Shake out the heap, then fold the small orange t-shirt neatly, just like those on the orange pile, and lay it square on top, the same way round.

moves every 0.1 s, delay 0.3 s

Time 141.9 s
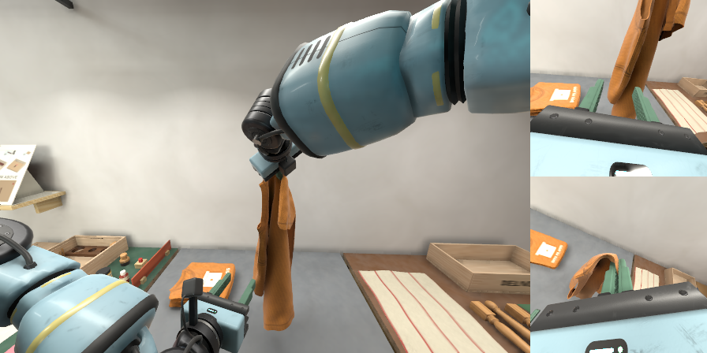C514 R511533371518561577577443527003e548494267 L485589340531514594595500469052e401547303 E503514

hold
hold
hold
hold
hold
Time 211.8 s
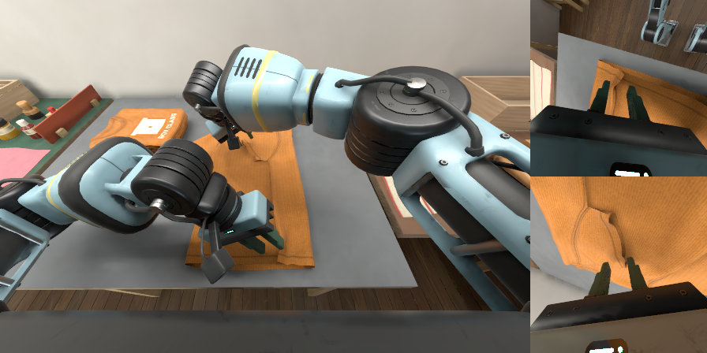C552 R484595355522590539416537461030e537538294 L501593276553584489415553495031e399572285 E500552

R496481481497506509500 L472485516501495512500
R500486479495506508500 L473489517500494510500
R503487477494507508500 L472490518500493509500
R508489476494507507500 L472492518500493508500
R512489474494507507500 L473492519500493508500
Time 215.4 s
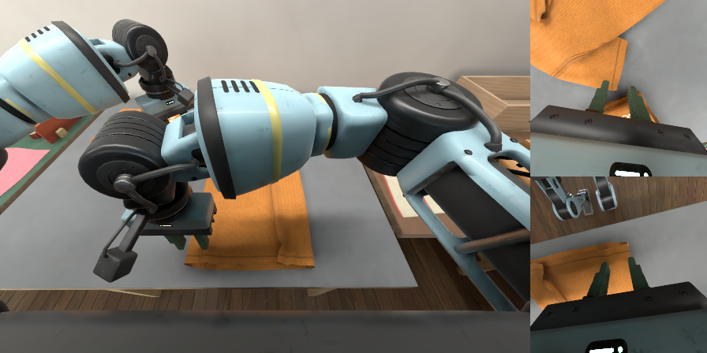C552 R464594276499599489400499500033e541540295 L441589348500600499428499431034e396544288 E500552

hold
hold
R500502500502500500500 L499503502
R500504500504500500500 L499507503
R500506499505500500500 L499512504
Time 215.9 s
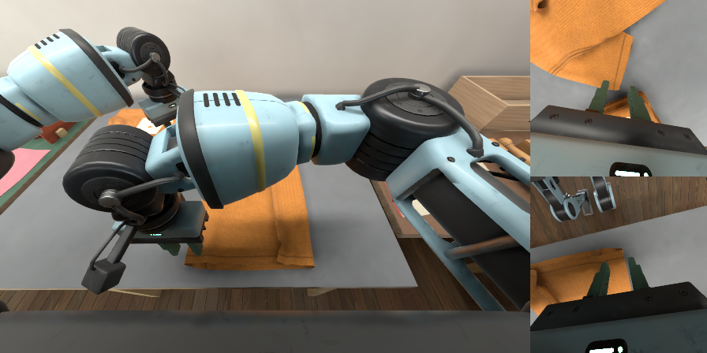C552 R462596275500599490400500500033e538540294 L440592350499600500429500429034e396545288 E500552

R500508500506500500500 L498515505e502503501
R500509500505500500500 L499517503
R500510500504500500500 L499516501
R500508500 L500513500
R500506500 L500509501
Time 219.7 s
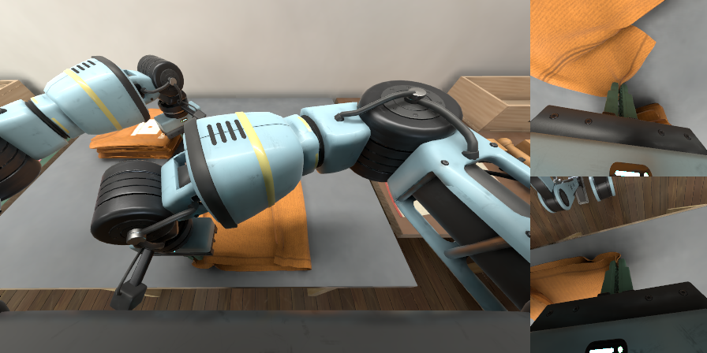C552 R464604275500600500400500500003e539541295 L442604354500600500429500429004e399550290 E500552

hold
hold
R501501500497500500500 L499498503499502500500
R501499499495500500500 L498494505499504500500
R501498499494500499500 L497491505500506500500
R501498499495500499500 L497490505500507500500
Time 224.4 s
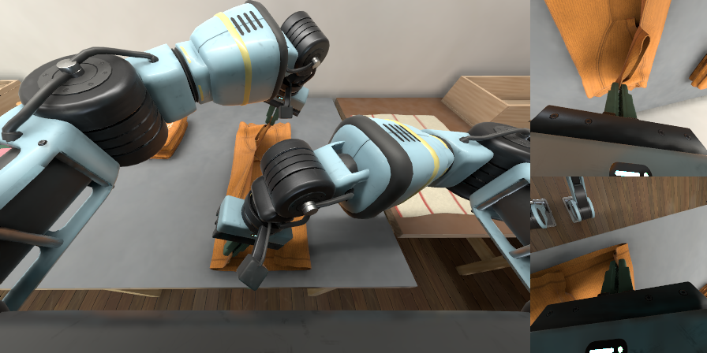C552 R482595274452587487412452503003e584556294 L503583360476592532408467524003e455535295 E500552

R502504500499501504500 L505514500502506502500
R501503500500501503500 L504513500501506502500
R500503500500500503500 L502511500501505502500
R500503500500500503500 L501510500501504502500
L500506500
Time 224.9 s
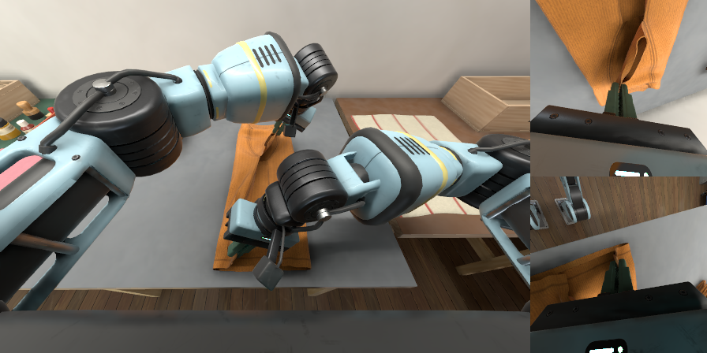C552 R484598274446583486416446504003e590559292 L508592360475589538414461533003e458539295 E500552

hold
hold
L498500500
L497501500
L494501500
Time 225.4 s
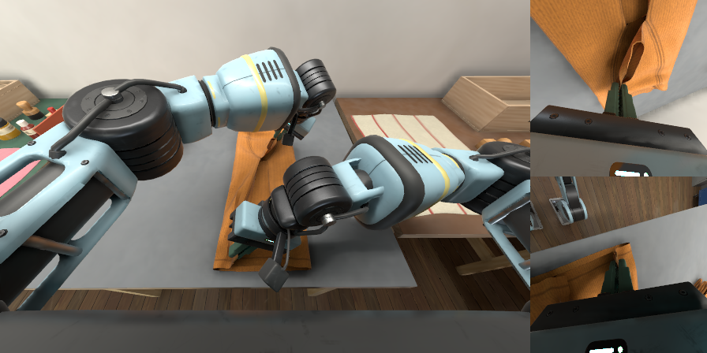C552 R484599274443581487418443504003e592561291 L508596360475588540417459538003e458541295 E500552

L492502500
L492502499
L493502499
L494501499
L495501500
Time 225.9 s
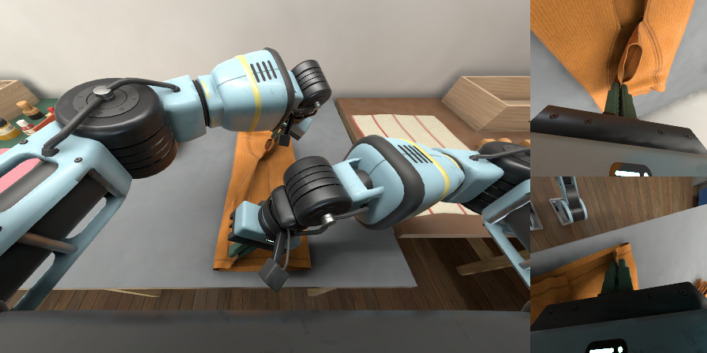C552 R484599274443581487418443504003e592561291 L506596360475588540417459538003e455541296 E500552

hold
hold
hold
hold
hold
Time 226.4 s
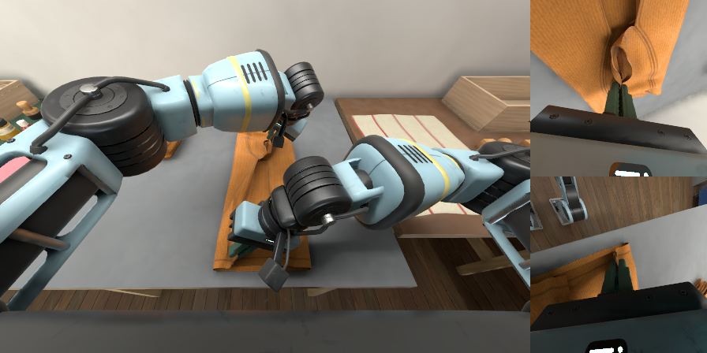C552 R484599274443581487418443504003e592561291 L503597359475588540417459538003e452541297 E500552

hold
L498495500500499498500
L494488500499497496500
L490482501498495494500
L487479501498494493500
L485478500498494492500
L484478500498494491500
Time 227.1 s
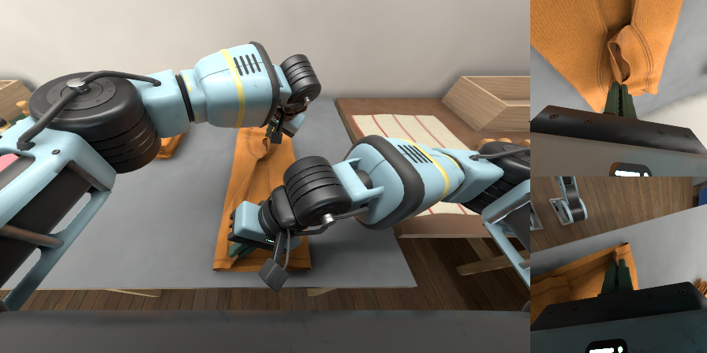C552 R484599274443581487418443504003e592561291 L501594359477589539414463536003e450540297 E500552

L481479501498493491500
L479480501497493492500
L476481500497493492500
L477483500497493493500
L486490500
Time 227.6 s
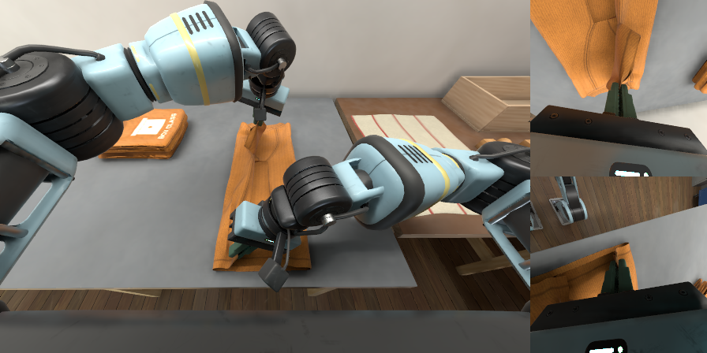C552 R484599274443581487418443504003e592561291 L492582360487593533406478526003e438535298 E500552

L498498500499500500500
L512507500500504505500
L522513500502506508500
L527517500503508510500
L525519500503508510500
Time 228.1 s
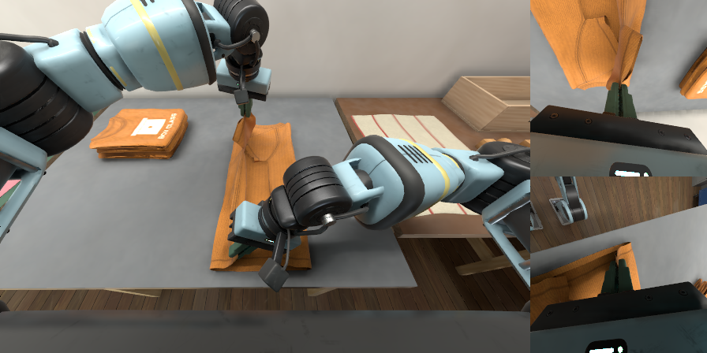C552 R484599274443581487418443504003e592561291 L486577360492595529403485520003e429533297 E500552

L522520500503507508500
L518520500503506507500
L515522500502506507500
L514523500502506506500
L510520500502505505500
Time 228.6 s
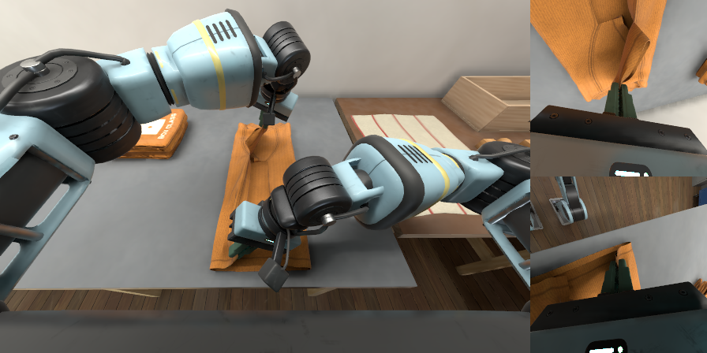C552 R484599274443581487418443504003e591561291 L498586360480591536411469532003e444536297 E500552

L506513500501503504500
L504507500
hold
hold
hold
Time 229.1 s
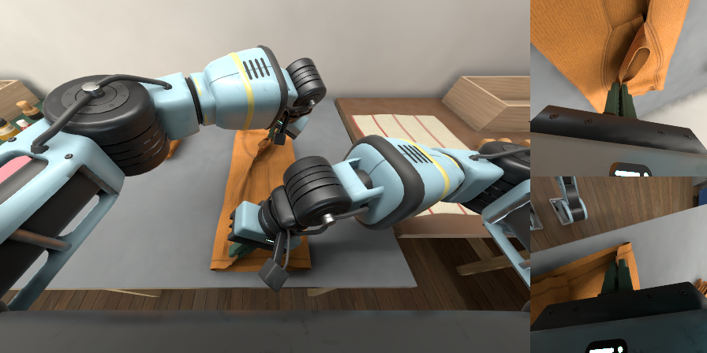C552 R484599274443581487418443504003e592561291 L504596360475588540417459538003e453541296 E500552

hold
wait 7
R502500500
R504500500
R506500500
R507501500
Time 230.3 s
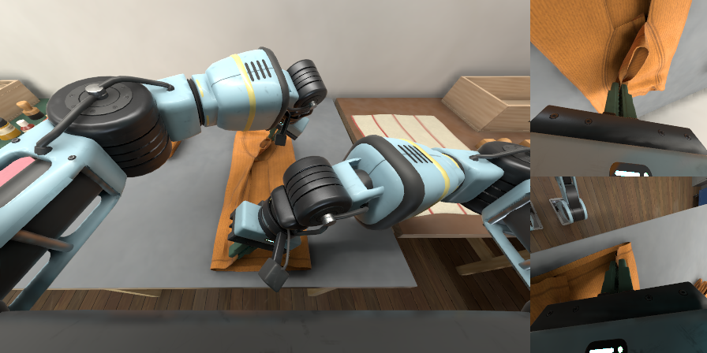C552 R484599274443581487418443504003e592561291 L504596360475588540417459538003e454541296 E500552

R506501500
R505500500
hold
hold
hold
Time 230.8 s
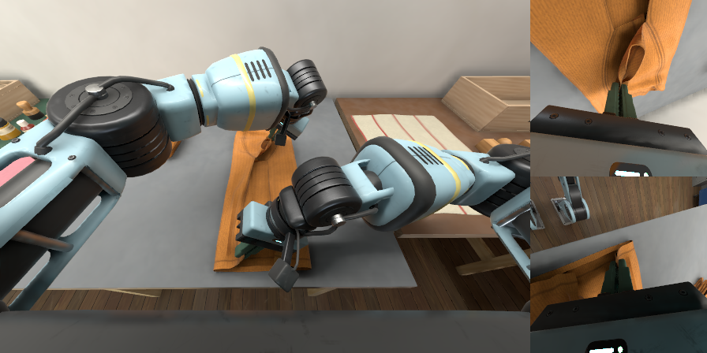C552 R487599274443581487418443504003e595561290 L504596360475588540417459538003e454541296 E500552

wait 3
R501500500500500500510 L500500500500500500512
R502499500500500500523 L501499500500500500527
R503499500
R502499500 L501499500
hold
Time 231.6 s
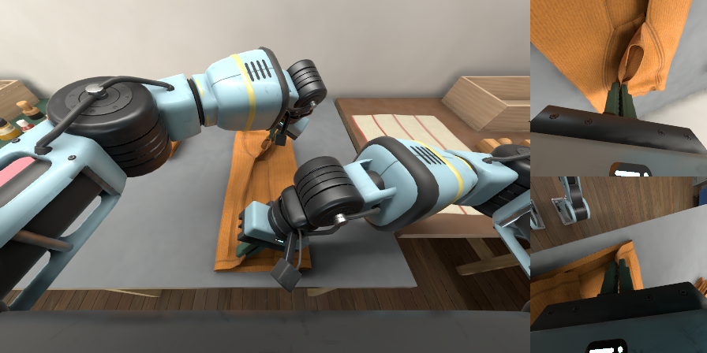C552 R488599274443581487418443504012e596561289 L504596360475588540417459538006e454541296 E500552

hold
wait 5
R508498500 L509499494
R516494500500500499503 L517498489
R524489501501501497500 L518495486500499498500
R529485503501502494505 L512491485499498495500
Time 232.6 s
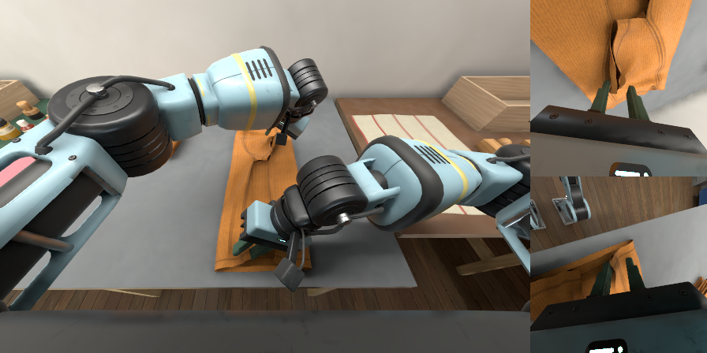C552 R488599274443581487418443504026e596561289 L505596360475588540417459538030e454541296 E500552

R531481507502503491500 L504482486499497492500
R532478511502503488500e513469495 L500473487498496490500
R532476515502504487500e510466495 L498469490498495490500
R531477517502504487504 L497471492497495490503
R528481518502505489500 L495477496497493490500
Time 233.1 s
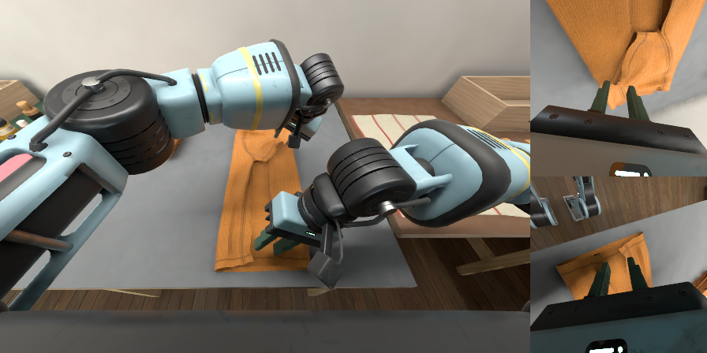C552 R502592276449585490414449506031e606554285 L511591353480590539414465536030e454538296 E500552

R525485520502506492500 L492483498497491489500
R524487523502506494500 L486486499497490489500
R523487524502506495500 L480487500497489490500
R522487526502507495500 L473488500497488490500
R522489529501507495500 L467489500497488490503
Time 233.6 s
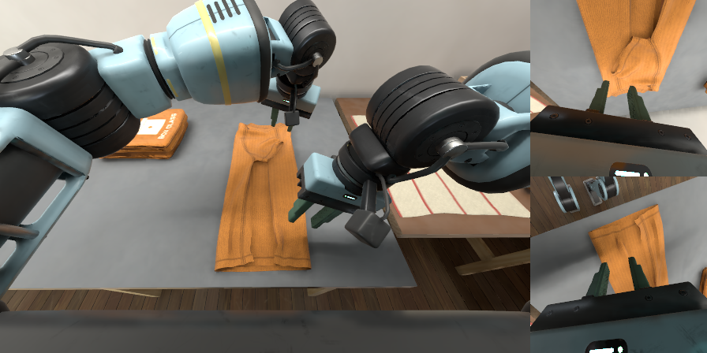C552 R518581285467594497406467512035e612541281 L509578349494594533405485526033e444533297 E500552

R521490532501507495500 L461491500497489490500
R520491534502507496503e502491497 L457492500497489490504
R519493535502507496500 L452494500497489490500
R517495536502506496500 L451495500497489491500
R513497530502505496500 L458497500497491492500
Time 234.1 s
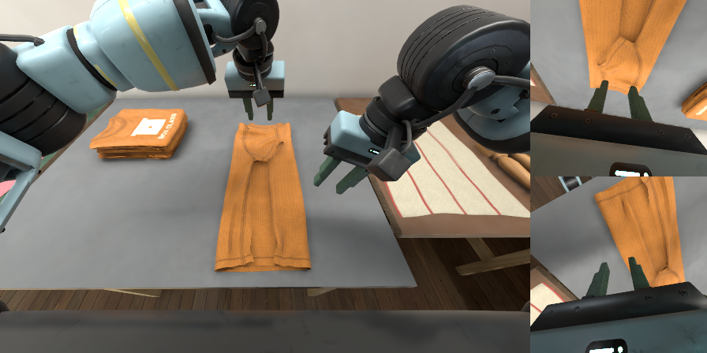C552 R530574300475597503406475524035e616537278 L493571349506596529400505505036e424533296 E500552

R509499522502504497500 L469499501498494494500
R505500512 L484500500499497497500
R502500504 L495500500
hold
hold
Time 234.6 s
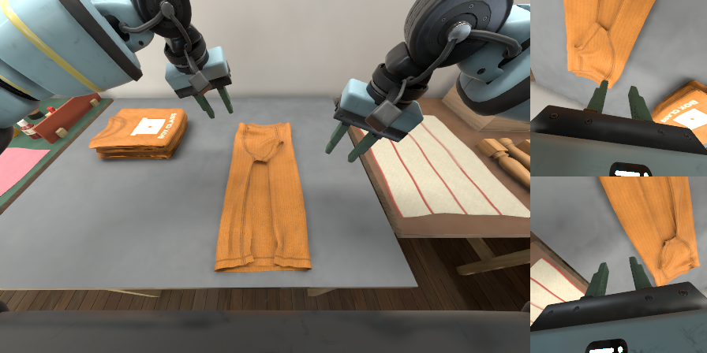C552 R539571317482598508407481533038e615535278 L470569349517595526403521487037e402537290 E500552

hold
hold
B501500500
B509501501
B522504502
B531505503
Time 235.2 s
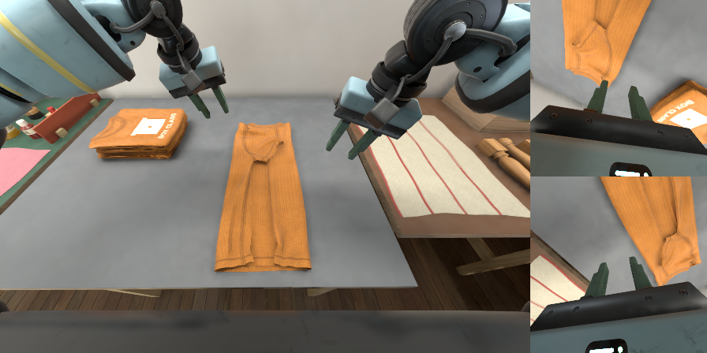C552 R539571318483598509408481533038e615535278 L469569349517595526403521486037e400537290 E500552

B530505503
B517503502
hold
hold
hold
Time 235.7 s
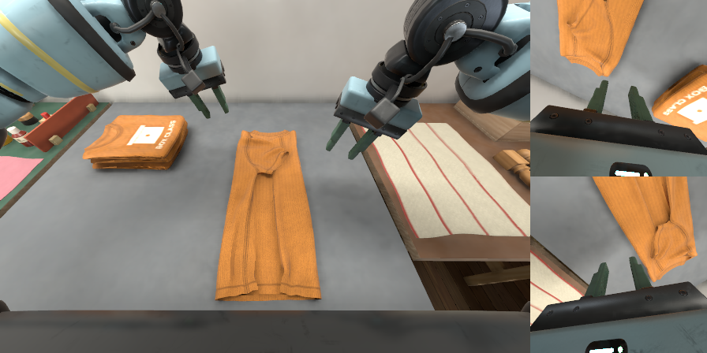C552 R539572317483598508408481533038e615535275 L469569349517595525403521486037e401537287 E500552

hold
hold
hold
hold
hold
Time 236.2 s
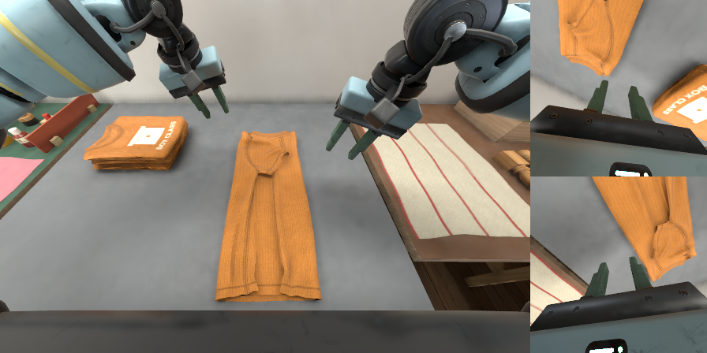C552 R539572317483598509408481533038e615535278 L469569349517595526403521486037e401537289 E500552

hold
R498502504499503501500 L501502502498497499500
R497504509498506501500 L502504503497493498500
R495506515496510502500 L504507505495489497500
R493507518495513503500 L505509507493486496500
